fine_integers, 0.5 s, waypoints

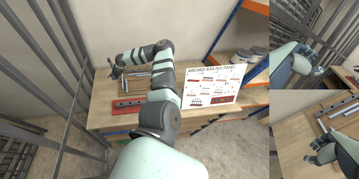R 498 -501 126, 75 24 -62, -21 -80 -56, 26, tips 12 20 105, 18 59 105, 3 59 106, -10 59 102. L 51 266 118, 38 -92 2, -91 -38 -15, 29, tips 12 -19 104, 18 -60 106, 3 -60 105, -11 -60 102. Base. Head -64 52. Camera 84 -69 687, 27 -56 -78, -90 -44 0
49777,-50085,12601,-24022,5956,-10214,2649,1246,1994,10487,1760,5899,10523,345,5907,10575,-1041,5929,10225,5086,26566,11795,14274,-11224,16079,2889,1245,-1863,10449,1778,-6002,10551,299,-6022,10534,-1068,-6010,10232,0,0,0,-11201,8991

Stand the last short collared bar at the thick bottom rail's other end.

44702,-53805,9423,-27099,10331,-4451,2681,1246,1978,10488,1757,5923,10534,345,5922,10581,-1044,5923,10228,5089,26560,11798,14270,-11230,16083,2834,1230,-1855,10438,1824,-5933,10524,347,-5996,10530,-1066,-6016,10229,-13,-8,-1,-11201,8991
